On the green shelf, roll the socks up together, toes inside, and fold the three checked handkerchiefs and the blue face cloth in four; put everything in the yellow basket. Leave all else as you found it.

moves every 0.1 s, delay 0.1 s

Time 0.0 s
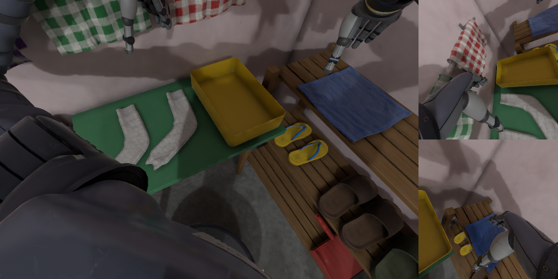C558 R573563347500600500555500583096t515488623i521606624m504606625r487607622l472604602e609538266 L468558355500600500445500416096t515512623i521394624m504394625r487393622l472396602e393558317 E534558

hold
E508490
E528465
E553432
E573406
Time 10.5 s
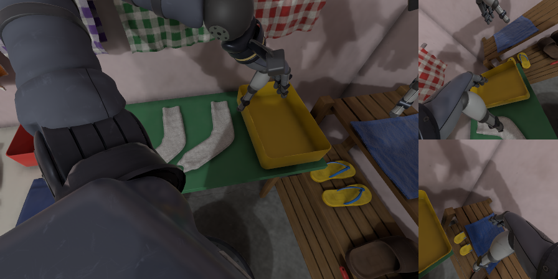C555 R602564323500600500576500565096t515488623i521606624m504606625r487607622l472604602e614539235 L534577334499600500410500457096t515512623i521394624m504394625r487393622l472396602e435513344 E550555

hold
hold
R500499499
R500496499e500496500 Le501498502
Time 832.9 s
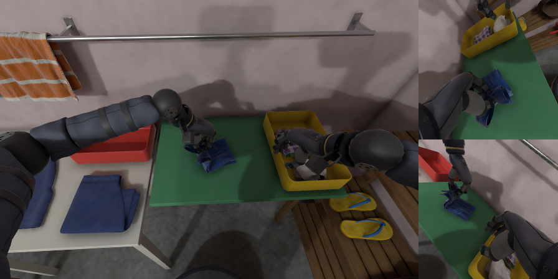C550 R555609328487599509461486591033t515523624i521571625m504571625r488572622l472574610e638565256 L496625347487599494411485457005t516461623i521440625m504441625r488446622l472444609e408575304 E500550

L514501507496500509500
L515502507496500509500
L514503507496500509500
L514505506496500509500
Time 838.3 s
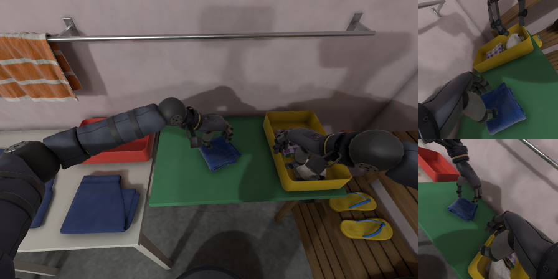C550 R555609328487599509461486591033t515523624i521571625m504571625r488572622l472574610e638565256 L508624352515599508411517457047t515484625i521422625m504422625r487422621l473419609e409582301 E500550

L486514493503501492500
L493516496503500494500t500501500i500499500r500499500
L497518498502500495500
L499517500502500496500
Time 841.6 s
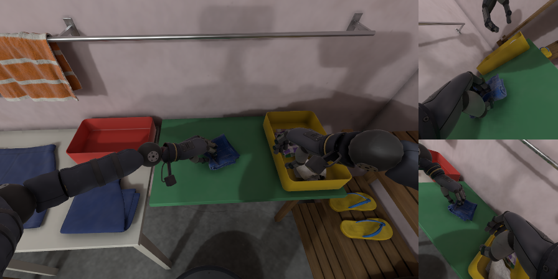C550 R555609328487599509461486591033t515523624i521571625m504571625r488572622l472574610e638565256 L502642349545586522422550463009t516461621i521437624m504436624r487438621l473436609e399595285 E500550

L502501500501500498500t500495499i500506499m500503500r500502500l500502500
L502501500501500498500t501494499
L502501501501500498500m500503499r500502500
Lt501493498i500507498m500504499r500502500l499502500
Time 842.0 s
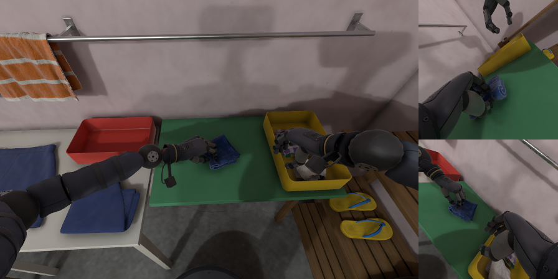C550 R555609328487599509461486591033t515523624i521571625m504571625r488572622l472574610e638565256 L503642349548584523424554464008t516460622i521438625m504438625r487440621l473438609e400598283 E500550

L501501500500500499500t500493498r500502500
Li500508498l500502500
Lt500492497
L500501500501500500500r500501500
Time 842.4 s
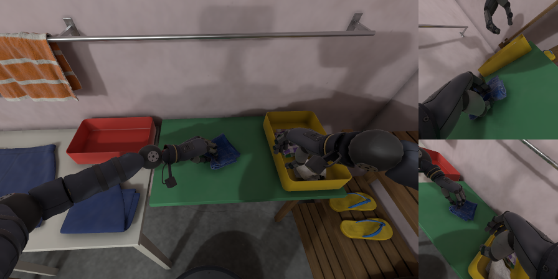C550 R555609328487599509461486591033t515523624i521571625m504571625r488572622l472574610e638565256 L503642349549584523424555464007t516460622i521438625m504438625r487442622l472440609e400600282 E500550

Li499508498m500504499r500502500l500501500
hold
L500500500
Lt501491497
Lm501504498
Li500508497l500501500
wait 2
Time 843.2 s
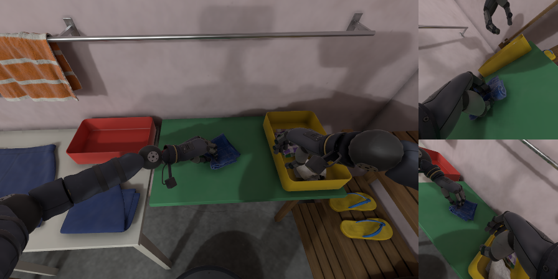C550 R555609328487599509461486591033t515523624i521571625m504571625r488572622l472574610e638565256 L503642349549584524424555464006t516460622i521439625m504439625r487443622l473442609e400600282 E500550

L500496500
L500491500
L500488500
L500488500
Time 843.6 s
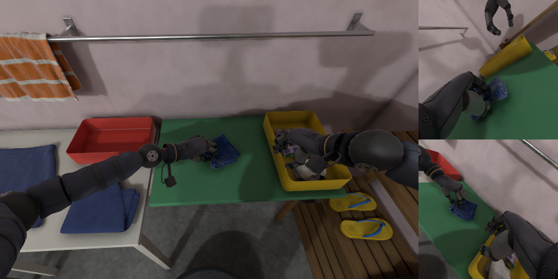C550 R555609328487599509461486591033t515523624i521571625m504571625r488572622l472574610e638565256 L503640349549584524424555464006t516460622i521439625m504439625r487444622l473442609e400598283 E500550

L500488500e495490506
L500488500e496490506
Le498494503
hold
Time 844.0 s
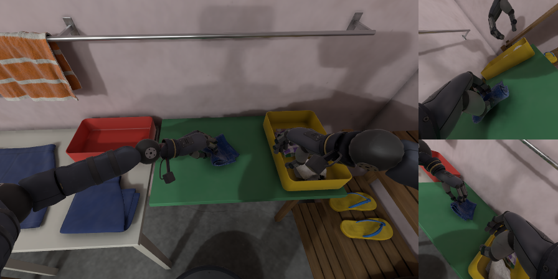C550 R555609328487599509461486591033t515523624i521571625m504571625r488572622l472574610e638565256 L503635349549584524424555464006t516460622i521439625m504439625r487444622l473442609e397594285 E500550

hold
hold
L501495500
L502490500
L503485501500499500500
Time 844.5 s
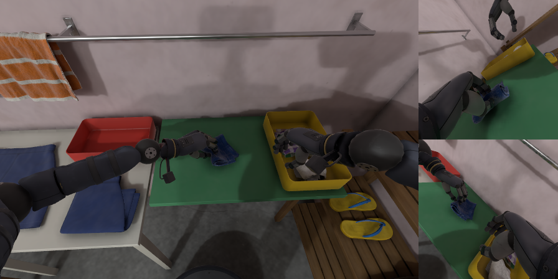C550 R555609328487599509461486591033t515523624i521571625m504571625r488572622l472574610e638565256 L503634349549584524424555464006t516460622i521439625m504439625r487444622l473442609e397593285 E500550

L503483501499498500500
L503480502
L503480502500498500500
L503480501500497500500
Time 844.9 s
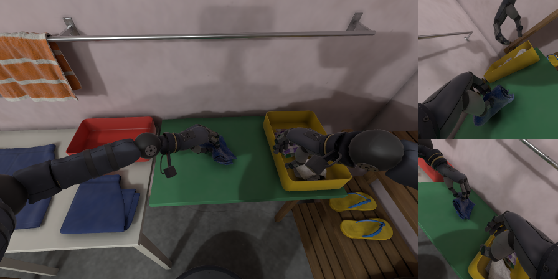C550 R555609328487599509461486591033t515523624i521571625m504571625r488572622l472574610e638565256 L505627350549584524425555462006t516460622i521439625m504439625r487444622l473442609e396589288 E500550

L503481499499496500500
L503481500500494499500
L502481500500493499500
L502480500500493500500
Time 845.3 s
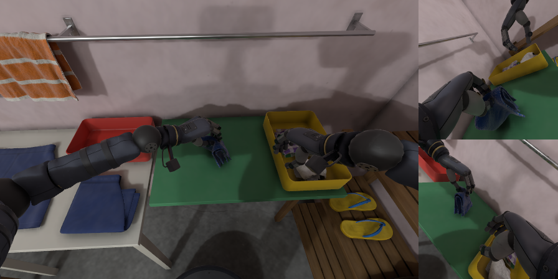C550 R555609328487599509461486591033t515523624i521571625m504571625r488572622l472574610e638565256 L506618350547584527428555457006t516460622i521439625m504439625r487444622l473442609e397592286 E500550

L501481501500493500500
L501483502500492500500
L501485502500492500500
L500488504501490500500
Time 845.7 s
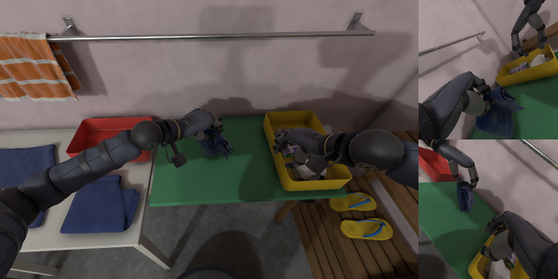C550 R555609328487599509461486591033t515523624i521571625m504571625r488572622l472574610e638565256 L506610351544584532433555449006t516460622i521439625m504439625r487444622l473442609e401598284 E500550

L498492506501489500500
L497494507500488500500
L497495508500488500500
L498495508500488500500
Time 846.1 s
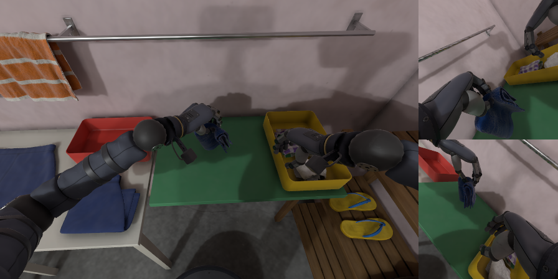C550 R555609328487599509461486591033t515523624i521571625m504571625r488572622l472574610e638565256 L505606354538584539443555439006t515460622i521439625m504439625r487444622l473442609e406604283 E500550

L497495509500488500500
L497496509500488500500
L497496508500488500500e516507502
L497496508500487501500e516506503
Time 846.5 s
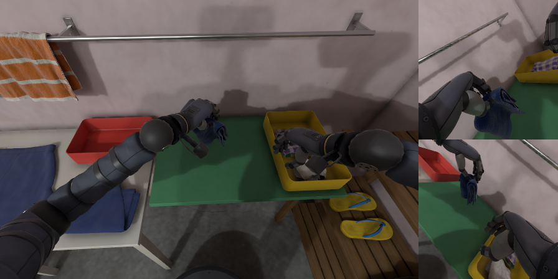C550 R555609328487599509461486591033t515523624i521571625m504571625r488572622l472574610e638565256 L504604358531584545455555430006t514460622i521439625m504439625r487444622l473442609e413609282 E500550

L497495509501487501500
L497496509500488500500
L497496508500488500500
L498495508500488500500
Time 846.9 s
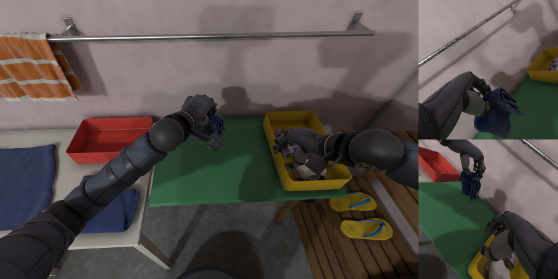C550 R555609328487599509461486591033t515523624i521571625m504571625r488572622l472574610e638565256 L502602362521584550469555422006t514461622i521439625m504439625r487444622l473442609e420611284 E500550

L498495509500488500500
L498496509500488500500
L497497508501488501500
L498497507501488501500
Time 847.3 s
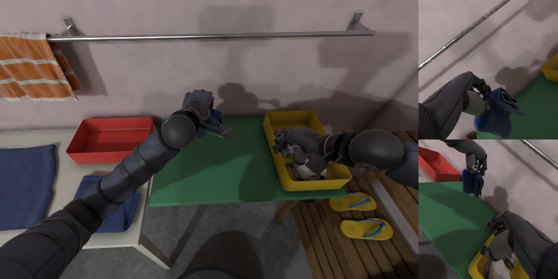C550 R555609328487599509461486591033t515523624i521571625m504571625r488572622l472574610e638565256 L500600366512584553484554418006t514461622i521439625m504439625r487444622l473442609e429613286 E500550

L498498506500488500500
L499498505500488500500
L499499504500488500500
L499499504500488500500
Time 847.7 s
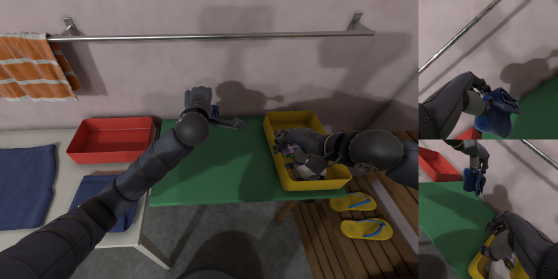C550 R555609328487599509461486591033t515523624i521571625m504571625r488572622l472574610e638565256 L499599369501584555499555416006t514461622i521440625m504439625r487444622l473442609e437613287 E500550

L498500504500488500500e516497506
L498500504500488500500e515496506
L499500504500488500500
L499500504500488501500
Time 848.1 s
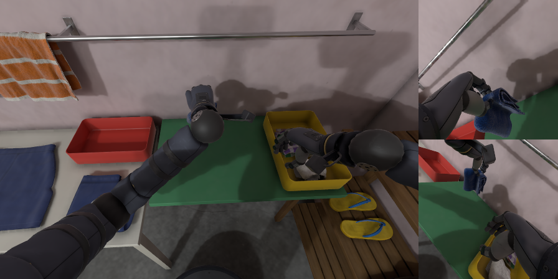C550 R555609328487599509461486591033t515523624i521571625m504571625r488572622l472574610e638565256 L498599371491584554515554417006t513461622i521440625m504439625r487444622l473442609e444612289 E500550

L499499504500488501500
L499499503500490500500e511494506
L499500502500493500500
L499500502t503490497e501496504
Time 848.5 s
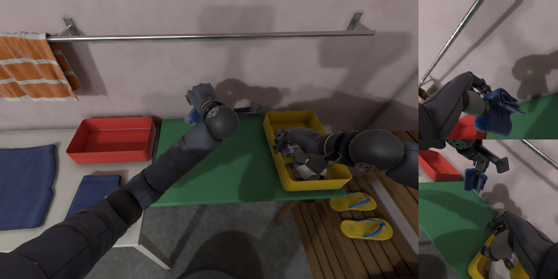C550 R555609328487599509461486591033t515523624i521571625m504571625r488572622l472574610e638565256 L497599372482584551528554421006t513461622i521440625m504439625r487444622l473442609e451610291 E500550

L500500501500499500500e499497503
hold
hold
hold
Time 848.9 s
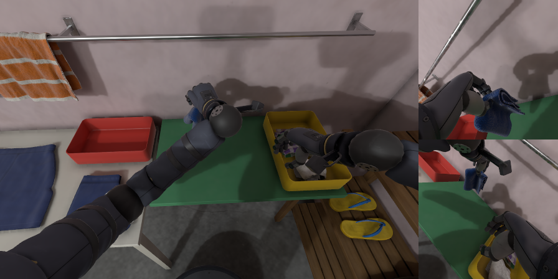C550 R555609328487599509461486591033t515523624i521571625m504571625r488572622l472574610e638565256 L497599373480584551531555422006t513461622i521440625m504439625r487444622l473442609e452609293 E500550

hold
hold
hold
hold
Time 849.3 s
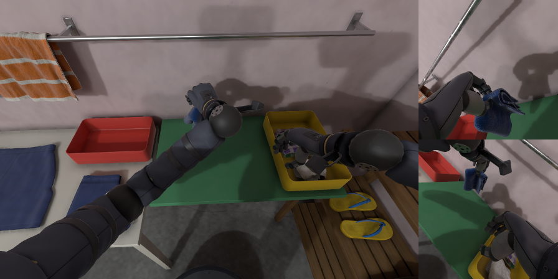C550 R555609328487599509461486591033t515523624i521571625m504571625r488572622l472574610e638565256 L497599373480584551531555422006t513461622i521440625m504439625r487444622l473442609e452609293 E500550

hold
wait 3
L500499500500500501500
L500498501501500502500
L501496502501500503500
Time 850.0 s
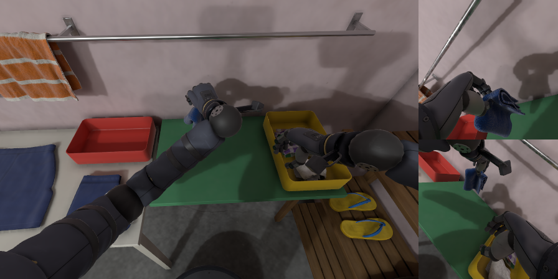C550 R555609328487599509461486591033t515523624i521571625m504571625r488572622l472574610e638565256 L497599373480584551530555422006t513461622i521440625m504439625r487444622l473442609e452609293 E500550

L501496503500501505500
L502495503500501505500
L502495502501500505500
L502495502501500505500
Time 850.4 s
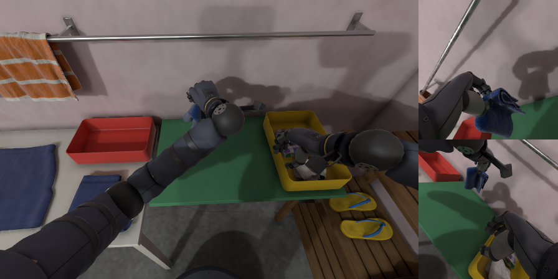C550 R555609328487599509461486591033t515523624i521571625m504571625r488572622l472574610e638565256 L497597374475582551526557422006t513461622i521440625m504439625r487444622l473442609e452607294 E500550

L501496502501501505500
L501496502500501504500
L500497502500500503500
hold
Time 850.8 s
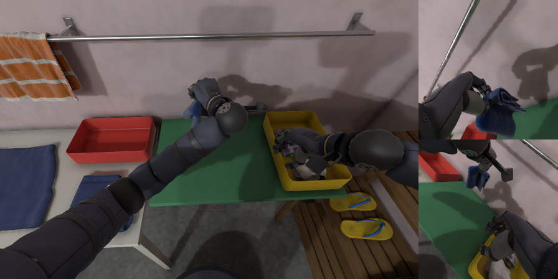C550 R555609328487599509461486591033t515523624i521571625m504571625r488572622l472574610e638565256 L498595375469580552521559422006t513460622i521440625m504439625r487444622l473442609e453606296 E500550

hold
hold
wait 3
B500500493
B500500479
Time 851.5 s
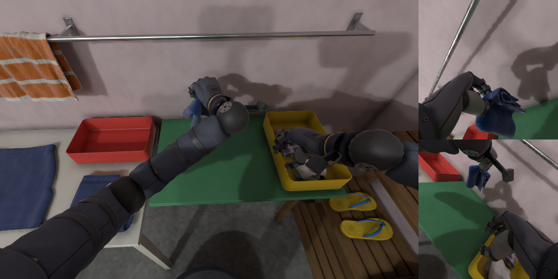C550 R555609328487599509461486591033t515523624i521571625m504571625r488572622l472574610e638565256 L498595375468579552521560422006t513460622i521440625m504439625r487444622l473442609e453605296 E500550

R501500499500501500500 L502500499 B500500464
B500500451
L503499499 B500500441
B500500434
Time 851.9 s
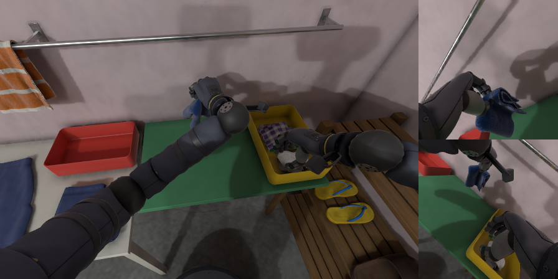C550 R555609328487599509462486591033t515523624i521571625m504571625r488572622l472574610e637565259 L498595375468579552521560422006t514460623i521440625m504439625r487444622l473442609e451605295 E500550

L500499500500501500500 B500500431
R500500499 B500500429
B500500431
Lr500501500 B500500436
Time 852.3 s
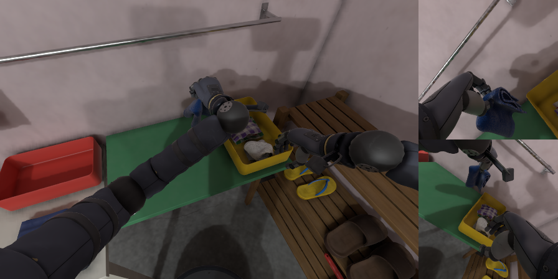C550 R555609328487599509462486591033t515523624i521571625m504571625r488572622l472574610e637565259 L498595375469579552520559422006t514460623i521439625m504439625r487444622l473442609e451605295 E500550

B500500444
B500500454
B500500467
R499499501 L498500500 B500500481
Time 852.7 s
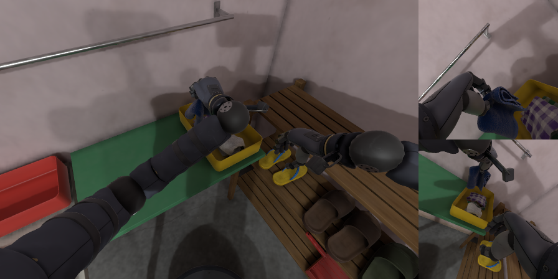C550 R555609328487599509462486591033t515523624i521571625m504571625r488572622l472574610e637565257 L498595375469579552520560422006t515460623i521439625m504439625r487445622l473442609e452605296 E500550

R498499501
L497501500
hold
hold
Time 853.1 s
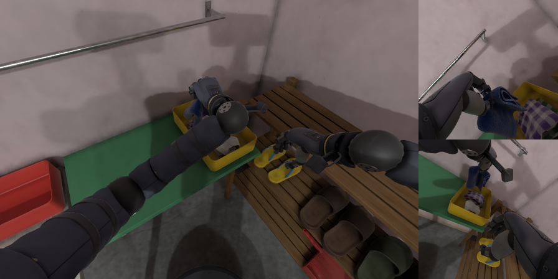C550 R555609328487599509462486591033t515523624i521571625m504571625r488572622l472574610e638565256 L498595375469579552520559422006t515460623i521439625m504439625r487445622l473442609e453606296 E500550

L501499500
hold
hold
hold
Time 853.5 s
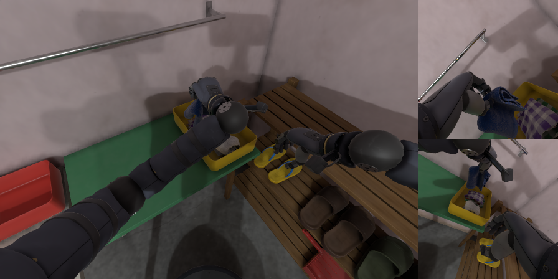C550 R555609328487599509462486591033t515523624i521571625m504571625r488572622l472574610e638565256 L498595375469579553520560422006t515460623i521439625m504439625r487445622l473442609e453606296 E500550

hold
hold
hold
hold
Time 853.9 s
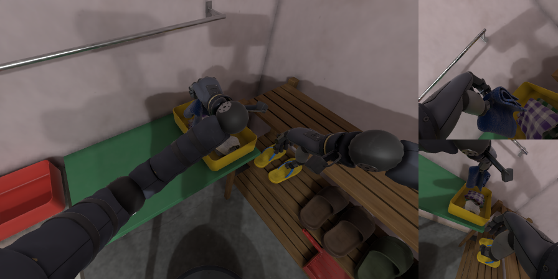C550 R555609328487599509462486591033t515523624i521571625m504571625r488572622l472574610e638565256 L498595375469579553520560422006t515460623i521439625m504439625r487445622l473442609e453606296 E500550

hold
hold
hold
L498500504
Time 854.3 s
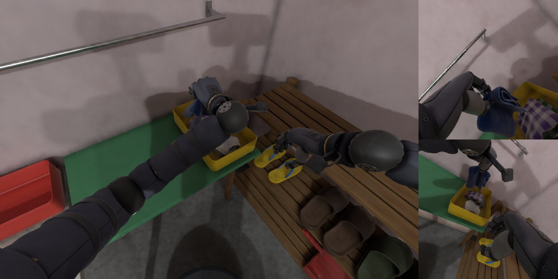C550 R555609328487599509462486591033t515523624i521571625m504571625r488572622l472574610e638565256 L498595375469579553520560422006t515460623i521439625m504439625r487445622l473442609e453605296 E500550

L497500510501500500500
L495500516502500500500
L494500519503500501500
L494500520503501501500
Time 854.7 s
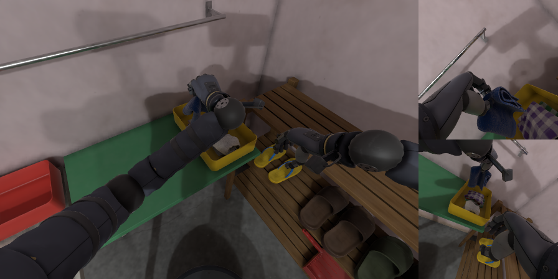C550 R555609328487599509462486591033t515523624i521571625m504571625r488572622l472574610e638565256 L496595381469578554520561423006t515460623i521439625m504439625r487445622l473442609e452605297 E500550

L494500521503501501500
L493500521503500500500
L493499521503500500500
L493499521503501501500
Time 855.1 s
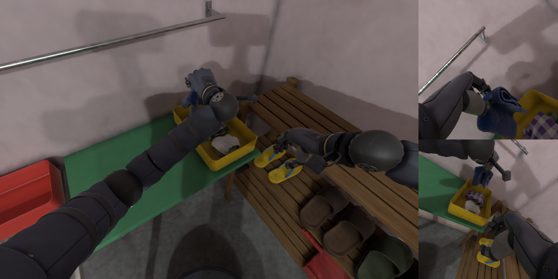C550 R555609328487599509462486591033t515523624i521571625m504571625r488572622l472574610e638565256 L493595390468576557519564426006t515460623i521439625m504439625r487445622l473442609e451602299 E500550

L493500521503501501500
L493500520503500500500e497491507
L494500520503500500500
L493501520503501501500
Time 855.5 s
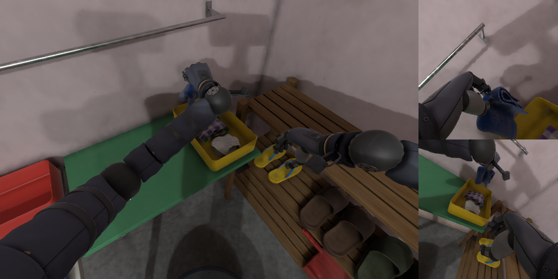C550 R555609328487599509462486591033t515523624i521571625m504571625r488572622l472574610e638565256 L490595399468573560518567428006t515460623i521439625m504439625r487445622l473442609e450599302 E500550

L493501520503501501500
L491502520503500500500
L491503520
L491503519502500500500
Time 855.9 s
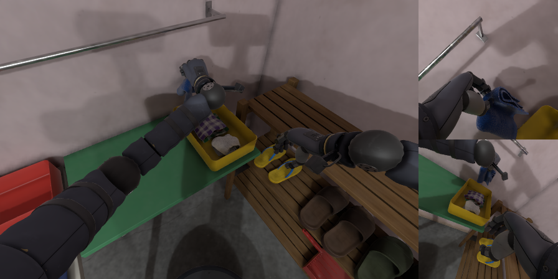C550 R555609328487599509462486591033t515523624i521571625m504571625r488572622l472574610e638565256 L487596409467570563517570431006t515460622i521439625m504439625r487445622l473442609e450596304 E500550

L491503519503501500500
L491502519503501500500
L491503519502500500500
L493503515502500500500
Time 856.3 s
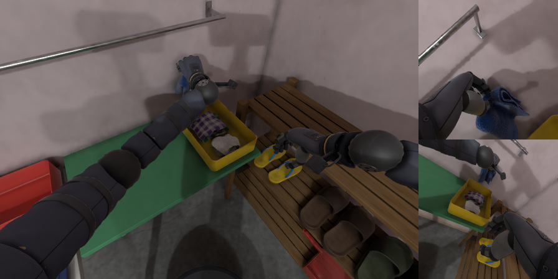C550 R555609328487599509462486591033t515523624i521571625m504571625r488572622l472574610e638565256 L483597418468568566517573433006t515460622i521439625m504439625r487445622l473442609e451592306 E500550

L495501511
hold
L499499501501500500500
hold
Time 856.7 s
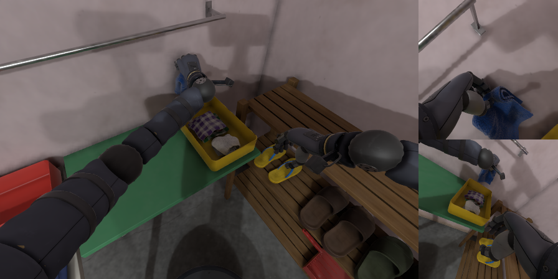C550 R555609328487599509462486591033t515523624i521571625m504571625r488572622l472574610e638565256 L481598422468567567517574434006t515460622i521439625m504439625r487445622l473442609e452590307 E500550

hold
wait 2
L500500499501501501500
L500501499502502502500
L499501500504504502500
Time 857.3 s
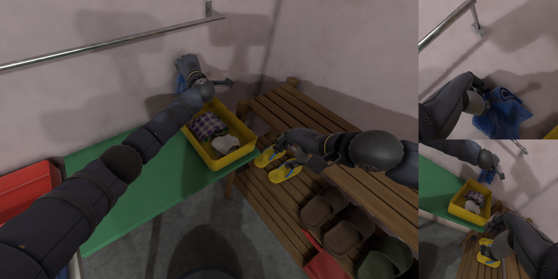C550 R555609328487599509462486591033t515523624i521571625m504571625r488572622l472574610e638565256 L481598422468566568516574435006t515460622i521439625m504439625r487445622l473442609e452590307 E500550

L499501500505505502500
L499502499505504503500
L499502499506504503500
L499502500506505503500
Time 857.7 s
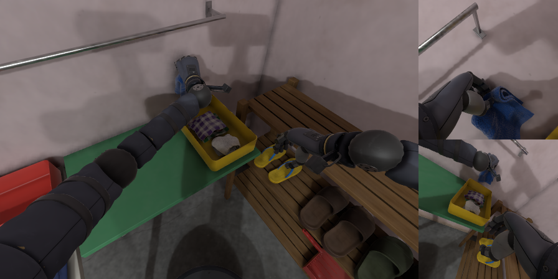C550 R555609328487599509462486591033t515523624i521571625m504571625r488572622l472574610e638565256 L481598422469560574509579439006t515460622i521439625m504439625r487445622l473442609e449592306 E500550

L499503500505505503500
L500504499504504502500
L499506499503503501500
L500507499
